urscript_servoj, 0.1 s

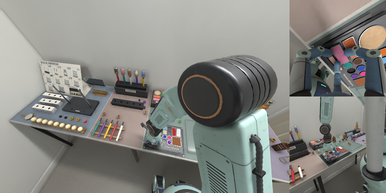R joints -36 28 132 -18 14 112, 267 210 19, 0 0 -100, 51 -86 0, 31, tips 0 -23 132, 23 12 133, -19 10 132. Torso joints 284. Base. Camera 49 224 713, 65 12 -75, 18 -98 0
servoj([-0.6221, 0.4957, 2.3116, -0.3079, 0.2436, 1.9590])
rq_move(199)
set_thumb([0.000, -0.023, 0.132])
set_index([0.023, 0.012, 0.133])
set_middle([-0.019, 0.010, 0.132])
set_torso([0.284])
set_base([0.000, 0.000, 0.0000])

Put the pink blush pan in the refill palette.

set_thumb([0.000, -0.024, 0.132])
set_index([0.024, 0.012, 0.133])
set_middle([-0.020, 0.011, 0.132])
